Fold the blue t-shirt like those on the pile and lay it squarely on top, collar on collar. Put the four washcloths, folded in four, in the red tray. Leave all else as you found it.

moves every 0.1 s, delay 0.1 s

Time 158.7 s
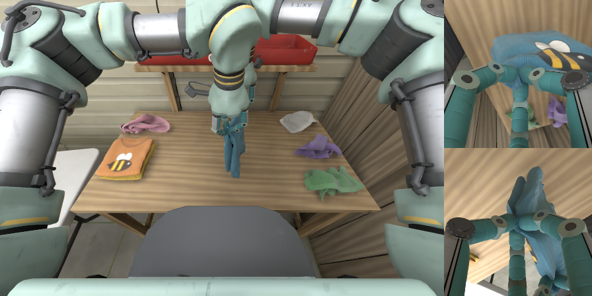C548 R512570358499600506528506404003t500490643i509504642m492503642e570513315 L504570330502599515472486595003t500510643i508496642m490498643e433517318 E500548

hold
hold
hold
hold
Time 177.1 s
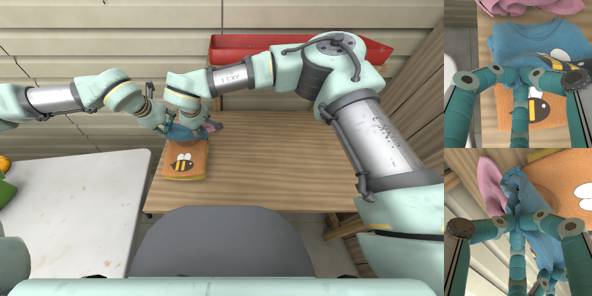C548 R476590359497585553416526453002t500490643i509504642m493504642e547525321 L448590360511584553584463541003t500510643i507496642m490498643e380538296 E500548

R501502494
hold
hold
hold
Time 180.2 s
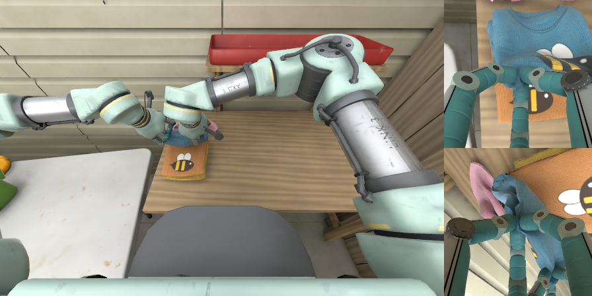C548 R476594352496584553416526453002t500490643i509504642m493504642e547526321 L448594352510584553584464541003t500510643i507496642m490498643e377539294 E500548

R501507483500500501500 L501507483e498500498
R501508483 L501507484
R501509483 L501508484
R501509484 L500509484
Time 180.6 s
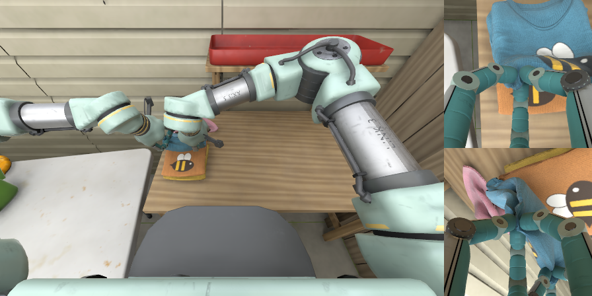C548 R476596347495584553415525453002t500490643i509504642m493504642e547527322 L448596347509584553584465541003t500510643i507496642m490498643e377539293 E500548

R501509484 L500509484
R501509485 L501510484
R501510485 L501510485
R501511486 L501511485
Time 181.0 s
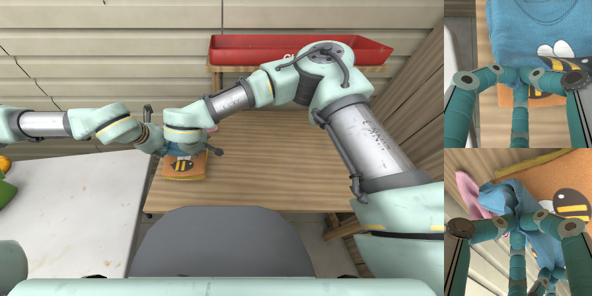C548 R476600342495584553415525453002t500490643i509504642m493504642e545529322 L448600342509584553584465541003t500510643i507496642m490498643e376541292 E500548

R501512486 L501512486
R501512486 L501512486
R501512487 L500512487
R501512487 L500512488
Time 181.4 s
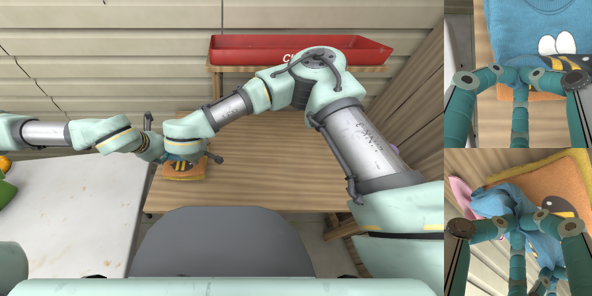C548 R476604338495584553415525453002t500490643i509504642m493504642e544531322 L448604338509584553585465541003t500510643i507496642m490498643e375544292 E500548

R501513489 L500513489
R501514489 L501514489
R502514490 L501514490
R501513491 L501513491
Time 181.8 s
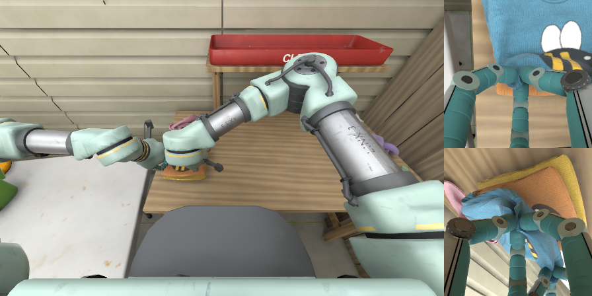C548 R476608335495584553415525453002t500490643i509504642m493504642e542534323 L448608335509584553584465541003t500510643i507496642m490498643e375547292 E500548

R501512492 L501512492
R501510493 L501510494
R501507495 L501508495
hold
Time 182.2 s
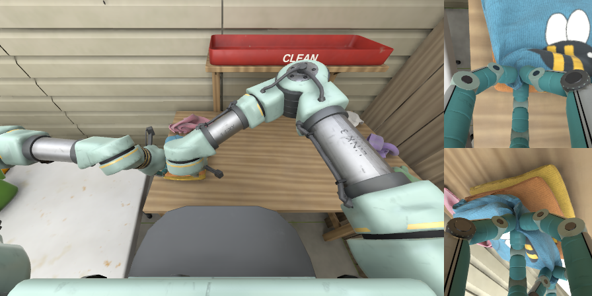C548 R476613332495584553415525453002t500490643i509504642m493504642e540537323 L448613332509584553584465541003t500510643i507496642m490498643e374550292 E500548

R501501498
hold
hold
hold
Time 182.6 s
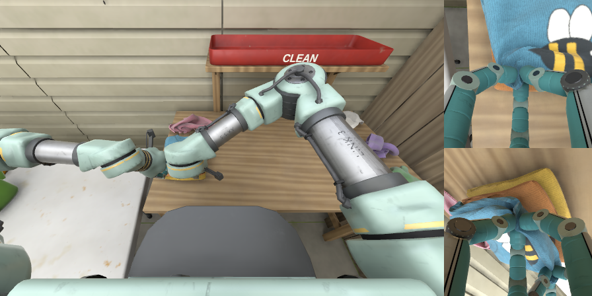C548 R476614332495584553415525453002t500490643i509504642m493504642e540538323 L448614332509585553584465541003t500510643i507496642m490498643e375550292 E500548

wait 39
R502499499 L500499499
R502500499499500501500 L500500499499499501500
R502501499498500501500 L500501499498499501500
R501502500497500501500 L501502500497500501500
R501503500496500501500 L501502500496500501500
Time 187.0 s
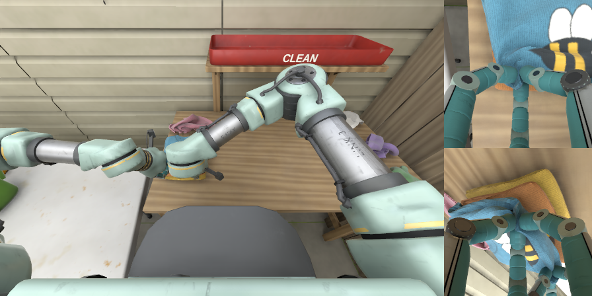C548 R476615332495585552415524453002t500490643i509504642m493504642e541538323 L448615332508585552584466542003t500510643i507496642m490498643e375550292 E500548

R501503500495500501500 L500503500496500501500
R502503499495500501500 L500503500496500501500
R502503500496500501500 L500503500496500501500
R502502500497500501500
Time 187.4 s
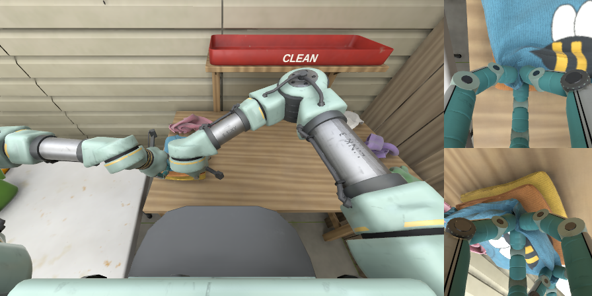C548 R476616332494588548415520452002t500490643i509504642m493504642e543540324 L447616332508587548585469543003t500510643i507496642m490498643e375550293 E500548

L500502500497500501500
R501500499
R501500499499500500500
hold
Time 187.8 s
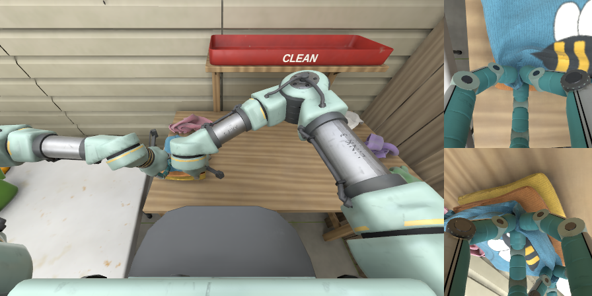C548 R476617332493589546415519451002t500490643i509504642m493504642e544542324 L447617332507589545585471544003t500510643i507496642m490498643e376550293 E500548

L501499499
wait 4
R502498498 L500499499
L500499498
R502498498t500523484i470484474m529483473 L500499498501500500500t500477484i471517474m531514473
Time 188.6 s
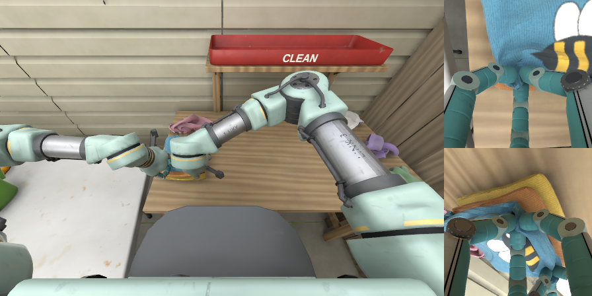C548 R476617332493589545415519451002t500490643i509504642m493504642e544542324 L447617332507589545585471544003t500510643i507496642m490498643e376550293 E500548

R502499498t500522486i472485477m528484476 L500499498t500479486i473516477m529513476e499498499
R502499498t500519488i475487480m525486479e501498500 Lt500481488i476514480m526511480
R502498498t500516491i478489485m522488484 L499499498500500500500t500485491i480512485m522509485
R503498498t500514492i480490487m520489486 Lt500487493i482510488m520507488
